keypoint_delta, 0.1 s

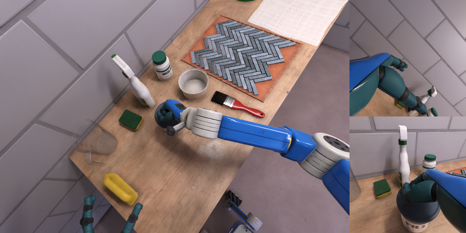R -144 569 225, -63 77 -14, -21 0 98, 0, tips 35 65 102, 20 42 64, 6 40 64. L -205 388 -41, 10 1 100, 100 0 -10, 96, tips 15 12 123, 21 -106 124, 4 -106 125. Camera 690, -16 91 38, 99 17 0

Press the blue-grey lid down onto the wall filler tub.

R500513499501500501501500501t500501501i500500500m500500500 L500500500500500500500500500
